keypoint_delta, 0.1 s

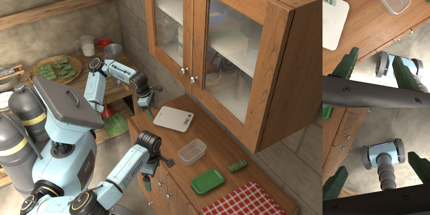R -85 1054 725, 0 100 0, -26 0 -96, 110. L -98 1120 1163, 27 96 -6, -24 0 -97, 62. Camera 1402, -3 68 73, 100 5 0

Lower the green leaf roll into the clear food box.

R499500500500500501500499501 L488542519537487494532487496
